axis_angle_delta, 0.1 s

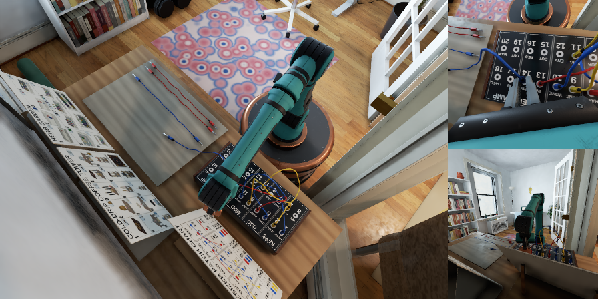R 676 -17 126, -54 -14 -83, -26 97 0, 12. Base. Camera 1005 149 1113, -39 -23 -89, -60 79 6

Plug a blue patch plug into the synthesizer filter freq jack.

position: 0.0 0.0 -0.4; rotation: -0.99 0.13 0.00 0.8; gripper: 0.0
base: 0.0 0.0 0.0
